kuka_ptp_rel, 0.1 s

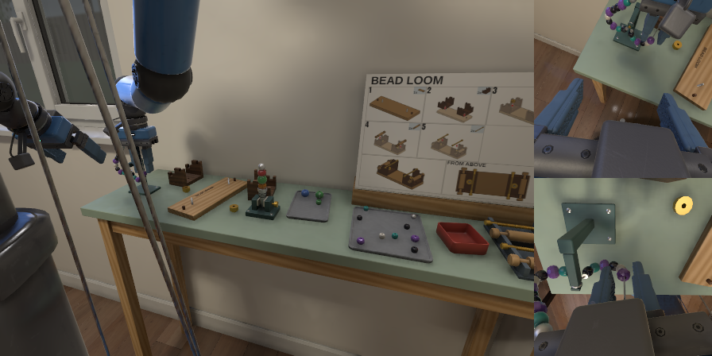R joints -30 26 63 0 -89 44, 521 37 919, 0 0 -100, -24 -97 0, 25. L joints -21 -33 130 -7 -54 11, 372 127 1007, 67 -15 -73, -22 -98 0, 94. Torso joints 831. Base. Camera -312 -246 1197, 92 -10 -37, -11 -99 -2

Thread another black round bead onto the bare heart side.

R: PTP_REL {A1 0.04, A2 -0.31, A3 3.41, A4 0.00, A5 -3.10, A6 -0.04}
